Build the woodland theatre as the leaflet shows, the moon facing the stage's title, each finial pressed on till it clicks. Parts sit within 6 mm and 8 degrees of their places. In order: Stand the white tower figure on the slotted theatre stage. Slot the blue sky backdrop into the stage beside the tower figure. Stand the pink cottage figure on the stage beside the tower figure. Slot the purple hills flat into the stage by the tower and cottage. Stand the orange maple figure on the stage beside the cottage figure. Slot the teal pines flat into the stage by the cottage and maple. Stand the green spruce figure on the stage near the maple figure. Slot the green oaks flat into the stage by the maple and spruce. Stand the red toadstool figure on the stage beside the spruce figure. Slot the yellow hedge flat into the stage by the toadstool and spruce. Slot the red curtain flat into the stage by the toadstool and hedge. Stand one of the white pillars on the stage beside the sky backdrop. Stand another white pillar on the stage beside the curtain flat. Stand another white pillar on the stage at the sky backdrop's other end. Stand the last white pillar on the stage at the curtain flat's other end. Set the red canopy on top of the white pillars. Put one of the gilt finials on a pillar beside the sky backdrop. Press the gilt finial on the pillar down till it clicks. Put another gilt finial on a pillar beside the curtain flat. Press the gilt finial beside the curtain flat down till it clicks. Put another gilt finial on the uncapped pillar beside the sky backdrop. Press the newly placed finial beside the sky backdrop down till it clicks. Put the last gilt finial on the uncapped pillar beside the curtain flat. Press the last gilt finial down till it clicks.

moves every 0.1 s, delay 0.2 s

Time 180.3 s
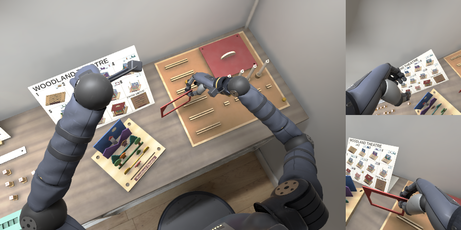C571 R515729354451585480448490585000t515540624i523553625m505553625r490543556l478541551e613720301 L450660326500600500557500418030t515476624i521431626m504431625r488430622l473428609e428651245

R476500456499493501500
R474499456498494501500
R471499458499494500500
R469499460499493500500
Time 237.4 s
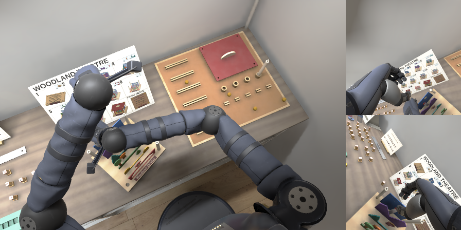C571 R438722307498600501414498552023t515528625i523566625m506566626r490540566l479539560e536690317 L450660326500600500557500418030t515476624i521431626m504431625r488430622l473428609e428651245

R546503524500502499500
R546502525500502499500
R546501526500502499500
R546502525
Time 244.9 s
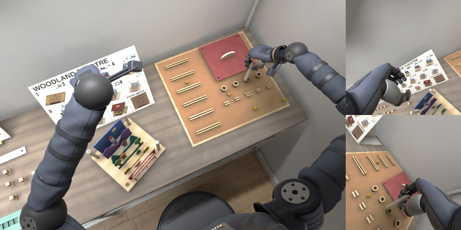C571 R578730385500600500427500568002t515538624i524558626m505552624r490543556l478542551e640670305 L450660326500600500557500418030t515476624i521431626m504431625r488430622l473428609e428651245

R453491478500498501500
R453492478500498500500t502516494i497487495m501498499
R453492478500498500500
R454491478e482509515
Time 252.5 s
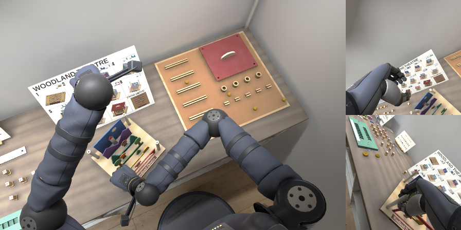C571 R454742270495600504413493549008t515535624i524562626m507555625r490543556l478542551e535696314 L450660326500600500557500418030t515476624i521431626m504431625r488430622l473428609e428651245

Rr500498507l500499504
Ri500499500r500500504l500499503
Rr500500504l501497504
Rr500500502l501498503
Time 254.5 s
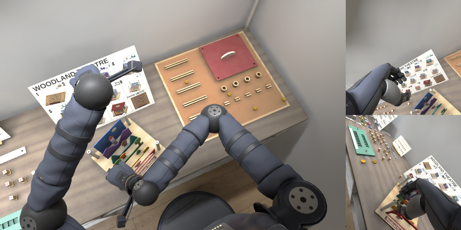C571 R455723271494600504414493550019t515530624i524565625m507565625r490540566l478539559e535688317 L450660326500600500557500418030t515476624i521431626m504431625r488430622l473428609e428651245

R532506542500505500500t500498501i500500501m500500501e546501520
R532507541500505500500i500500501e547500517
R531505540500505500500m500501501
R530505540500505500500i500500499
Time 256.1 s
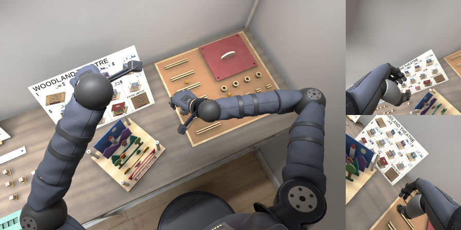C571 R507731342495600506432492573018t515530625i524564625m507564625r490540566l478539559e608681325 L450660326500600500557500418030t515476624i521431626m504431625r488430622l473428609e428651245

R530505541501505500500
R531506541501505500500e515492493
R531506541500505500500
R531505541500505500500
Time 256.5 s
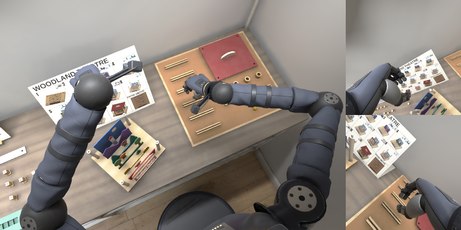C571 R523734362496600507438492578018t515530625i524564625m507564625r490540566l478539559e619678321 L450660326500600500557500418030t515476624i521431626m504431625r488430622l473428609e428651245

R531505540500505500500
R531505540501505500500
R531505541501506500500
R531506541500506500500
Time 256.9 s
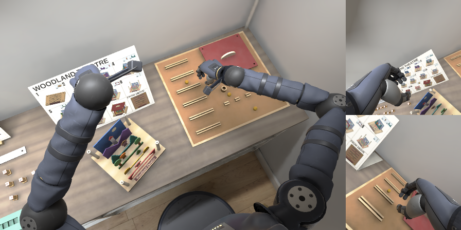C571 R536737380496600507444492583018t515530625i524564625m507564625r490540566l478539559e622676319 L450660326500600500557500418030t515476624i521431626m504431625r488430622l473428609e428651245

R530506541500505501500
R530505541501505501500e493501504
R530505540501505500500e490500506
R530505540501505500500
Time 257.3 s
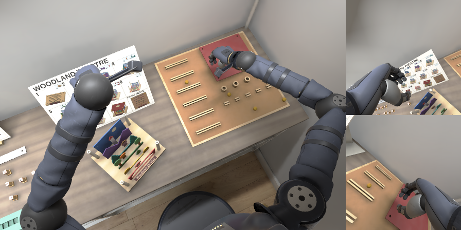C571 R550739399496600507451492587018t515530625i524564625m507564625r490540566l478539559e620677320 L450660326500600500557500418030t515476624i521431626m504431625r488430622l473428609e428650245

R530506540501505500500
R527511536500504499500
R522516529500504499500
R513516517
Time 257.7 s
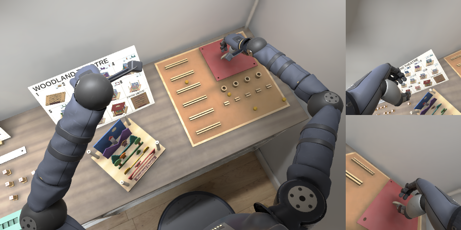C571 R563742416496600507458491590018t515530625i524564625m507564625r490540566l478539559e612680324 L450660326500600500557500418030t515476624i521431626m504431625r488430622l473428609e428651245

R505514506501501500500
R501508500
R500502499
hold
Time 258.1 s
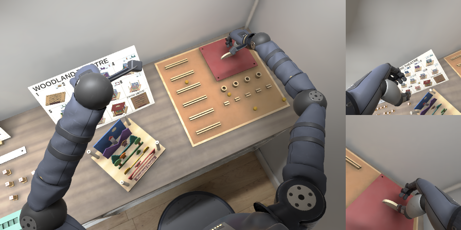C571 R568748423496600507460492591018t515530625i524564625m507564625r490540566l478539559e608683325 L450660326500600500557500418030t515476624i521431626m504431625r488430622l473428609e428651245

hold
hold
R500506500
R500513500
R499519501
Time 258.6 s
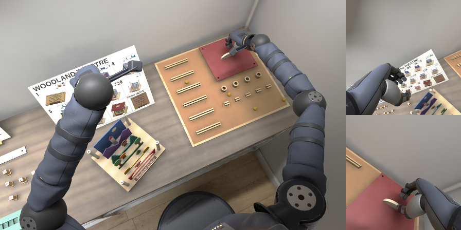C571 R568749423496600508460491591018t515530625i524564625m507564625r490540566l478539559e608684325 L450660326500600500557500418030t515476624i521431626m504431625r488430622l473428609e428651245

R499521501
R499519501
R500514501
R500507500
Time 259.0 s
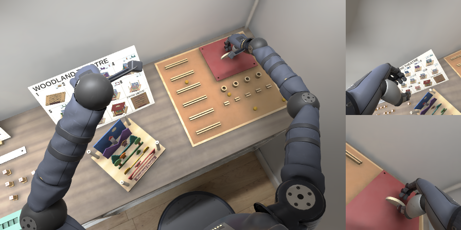C571 R568757423496600508460491591018t515530625i524564625m507564625r490540566l478539559e603689325 L450660326500600500557500418030t515476624i521431626m504431625r488430622l473428609e428651245

hold
R500500500
hold
Rt500506500i500496500m500495500
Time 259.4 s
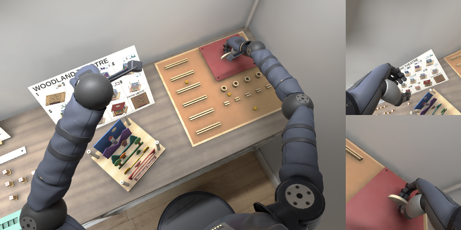C571 R568760423496600508460491591018t515530625i524564625m507564625r490540566l478539559e601690325 L450660326500600500557500418030t515476624i521431626m504431625r488430622l473428609e428651245

hold
Ri500496500m500495500
Rt500505500i500496500m500494500
Rt500505500i500496500m500495500
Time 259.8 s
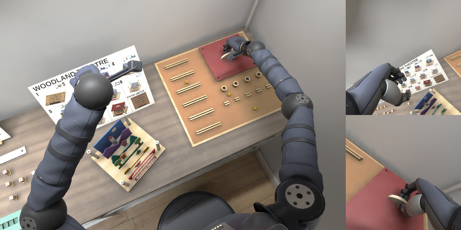C571 R567760423496600508460491591010t515535625i524560625m507559625r490540566l478539559e601690325 L450660326500600500557500418030t515476624i521431626m504431625r488430622l473428609e428651245

Rt500505500i500496501m500494500
Rt500500499i500495500m500500499
Rt500507498i499498499m499496498
Rt501516494i498495497m499493496r500500498l501500498
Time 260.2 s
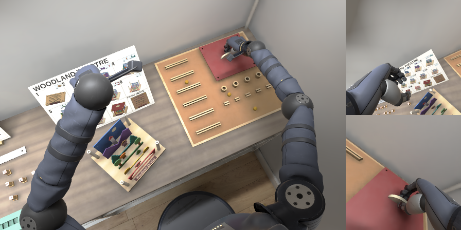C571 R567760423496600508460491591005t515536626i524557626m507556626r490540566l478539559e601690325 L450660326500600500557500418030t515476624i521431626m504431625r488430622l473428609e428651245

Rt502525490i498492496m499489495r500500497
Rt503525490i498490496m499488495l501500497
Rm499488494r500500497
R500497500i498490496r500500497l500500498
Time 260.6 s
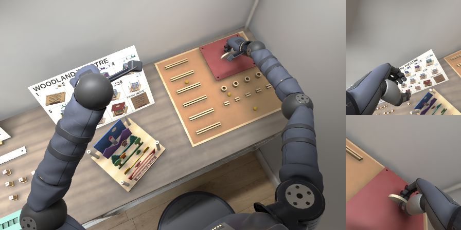C571 R568760423496600508460491591003t515538624i524556625m506556626r490540564l479539558e601690325 L450660326500600500557500418030t515476624i521431626m504431625r488430622l473428609e428651245

R500493500l500500498
R500489500r500500497l500501498
R500488499
R500491499r500501497l500501498
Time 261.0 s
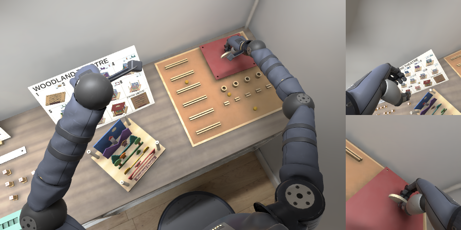C571 R568758423497600508460491591002t515539624i524556625m506556626r490540561l479539555e602689325 L450660326500600500557500418030t515476624i521431626m504431625r488430622l473428609e428651245

R500495499
hold
Rt502523490r499501498l500501498
hold
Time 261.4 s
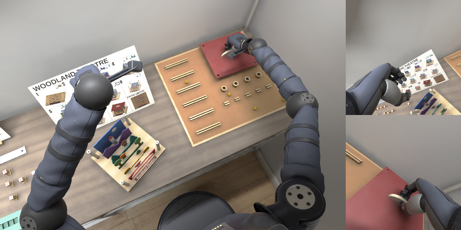C571 R568756423497600508460491591002t515539624i524556625m506556626r490541558l479541553e604687325 L450660326500600500557500418030t515476624i521431626m504431625r488430622l473428609e428651245

R499496500
R499489500500498500500r500502499
R497479495500496500500e512487499
R493469488500495500500e522481496
R487468478500494500500e527481493
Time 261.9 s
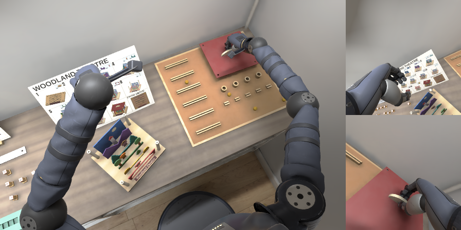C571 R567753423496600508459491591002t515539624i524556625m506556626r490542556l478542551e606685325 L450660326500600500557500418030t515476624i521431626m504431625r488430622l473428609e428650245

R478475467500494500500e528483490
R473484459500496500500
R471489456500497500500
R470490456500497500500
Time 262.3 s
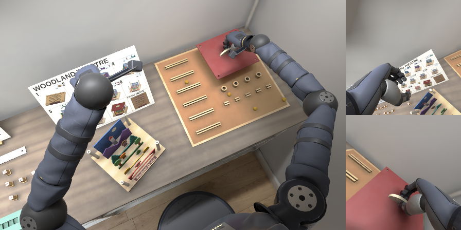C571 R561742414496600508452491587002t515539624i524556625m506556626r490543556l478542551e615679322 L450660326500600500557500418030t515476624i521431626m504431625r488430622l473428609e428651245

R470491456500496500500
R470491456499496500500
R471491456499497500500
R470490457500497500500
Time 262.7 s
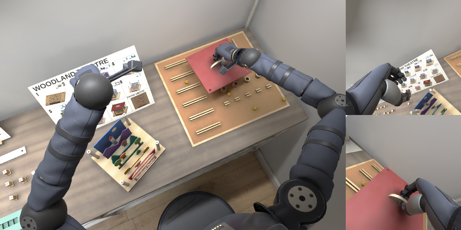C571 R549737395496600509448490585002t515539624i524556625m506556626r490543556l478542551e623676318 L450660326500600500557500418030t515476624i521431626m504431625r488430622l473428609e428651245

R469491458500496500500
R468491458499496500500e494500504
R468491459499497500500e489500507
R467490460500496500500e485500509
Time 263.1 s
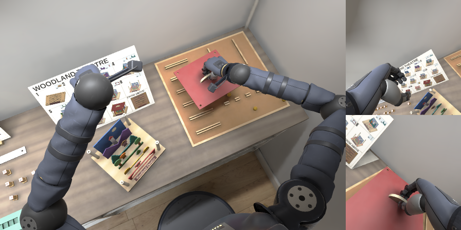C571 R536733376496600509443490582002t515539624i524556625m506556626r490543556l478542551e624676318 L450660326500600500557500418030t515476624i521431626m504431625r488430622l473428609e428651245

R465491461500496500500
R464491462500496500500
R463491462500496500500
R462490464500496500500
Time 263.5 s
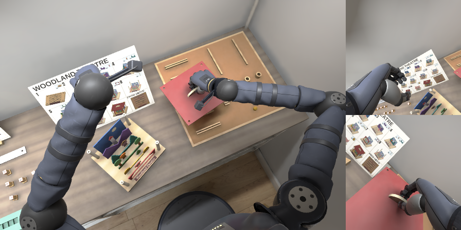C571 R519729356495600508439491578002t515539624i524556625m506556626r490543556l478542551e616677323 L450660326500600500557500418030t515476624i521431626m504431625r488430622l473428609e428650245

R461491465499496500500
R460491466499496499500t501522491i498489495e459502514
R460491467500495499500
R459491468500495500500
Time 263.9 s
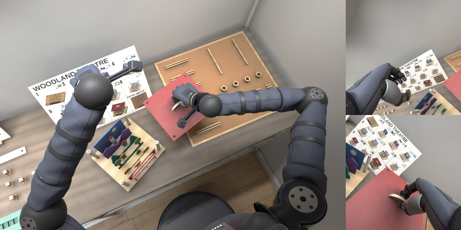C571 R502725340495600507434491575002t515539624i524556625m506556626r490543556l478542551e600680328 L450660326500600500557500418030t515476624i521431626m504431625r488430622l473428609e428651245

R458491469500496500500
R458490469500496500500
R458490469500496500500e451498501
R458491470501495500500e451496498
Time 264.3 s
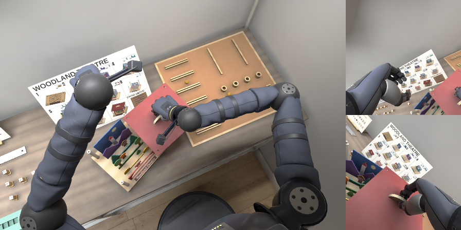C571 R487722328495600507430491571002t515539624i524556625m506556626r490543556l478542551e584681331 L450660326500600500557500418030t515476624i521431626m504431625r488430622l473428609e428651245

R458491469501495500500e451498494
R458491469500496501500e452497491
R458491469500496501500e453495488
R465499474500496500500e461499487
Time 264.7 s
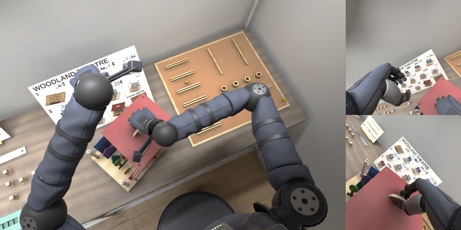C571 R468718314495600508425491565002t515539624i524556625m506556626r490543556l478542551e562680330 L450660326500600500557500418030t515476624i521431626m504431625r488430622l473428609e428651245

R476511482500497500500e475506489
R487519490e488510493
R496517497
R501511500
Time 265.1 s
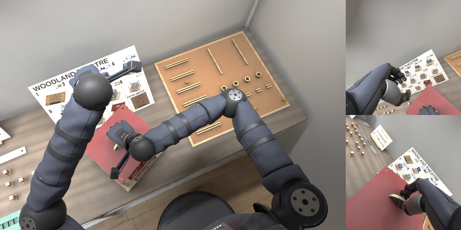C571 R452719302495600507421491561002t515539624i524556625m506556626r490543556l478542551e544681324 L450660326500600500557500418030t515476624i521431626m504431625r488430622l473428609e428651245

R501504500
hold
hold
hold
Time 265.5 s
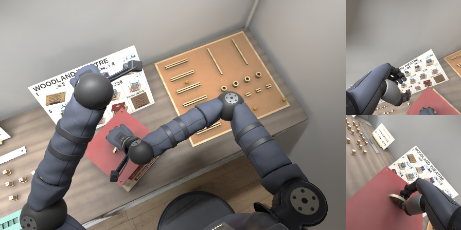C571 R452724302494600507421491561002t515539624i524556625m506556626r490543556l478542551e544683324 L450660326500600500557500418030t515476624i521431626m504431625r488430622l473428609e428651245

hold
hold
hold
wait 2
R501501499
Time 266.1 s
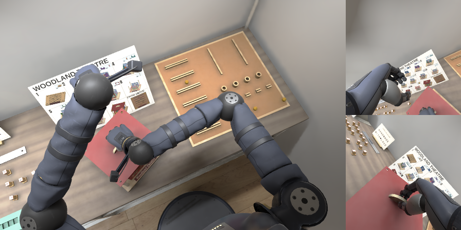C571 R451724302494600507421491561002t515539624i524556625m506556626r490543556l478542551e545683324 L450660326500600500557500418030t515476624i521431626m504431625r488430622l473428609e428651245

R501503499501501499500
R501504499
R501503499500501499500
R500503499
R500502499
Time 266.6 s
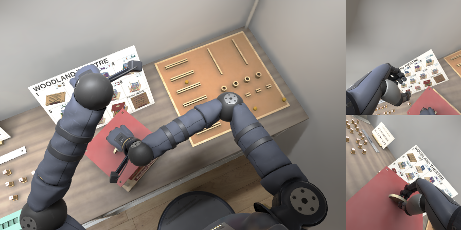C571 R452725302495600508422491562002t515539624i524556625m506556626r490543556l478542551e544684323 L450660326500600500557500418030t515476624i521431626m504431625r488430622l473428609e428651245

R500502500
R500502500
R500502500
R500502499
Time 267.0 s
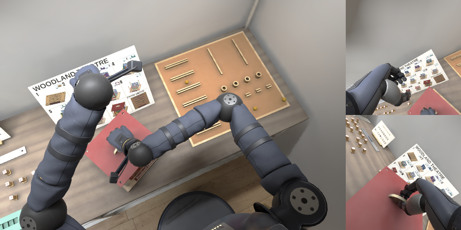C571 R452726302496600508422492562002t515539624i524556625m506556626r490543556l478542551e544684323 L450660326500600500557500418030t515476624i521431626m504431625r488430622l473428609e428651245

R501502499
R501502500
R500501500
hold
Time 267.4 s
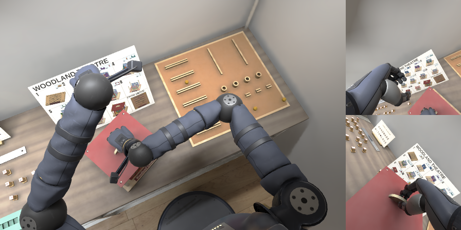C571 R452727302496600508422492562002t515539624i524556625m506556626r490543556l478542551e544685323 L450660326500600500557500418030t515476624i521431626m504431625r488430622l473428609e428651245

hold
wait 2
R500501500
R500503500
R501504500
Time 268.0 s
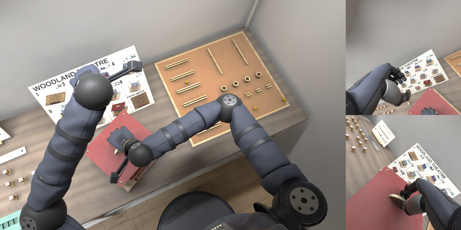C571 R452728302496600508422492562002t515539624i524556625m506556626r490543556l478542551e544685323 L450660326500600500557500418030t515476624i521431626m504431625r488430622l473428609e428651245

R501503500t501517494i498492497m499491496
Rt500506498i499497499m500497499
Rt500499500i500501500m500501500
Rt500498500i500502500m500502500
